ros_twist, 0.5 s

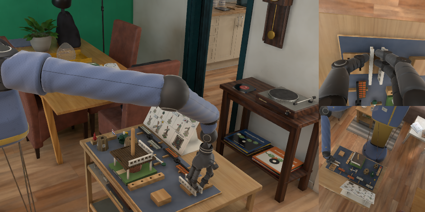R 814 -474 58, -10 0 -100, -99 8 10, 13, tips 0 -18 176, 15 17 178, -15 17 178. Base. Camera -174 -1420 1126, 55 71 -44, 80 -60 4

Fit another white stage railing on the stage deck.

twist: {linear: {x: 0.000, y: 0.000, z: 0.000}, angular: {x: 0.00, y: 0.00, z: 0.00}}
gripper: {position: 0.003}
thumb: {thumb_x: 0.000, thumb_y: 0.006, thumb_z: 0.000}
index: {index_x: 0.000, index_y: -0.010, index_z: 0.000}
middle: {middle_x: 0.000, middle_y: -0.010, middle_z: 0.000}
cmd_vel: {linear: {x: 0.000, y: 0.000}, angular: {z: 0.000}}
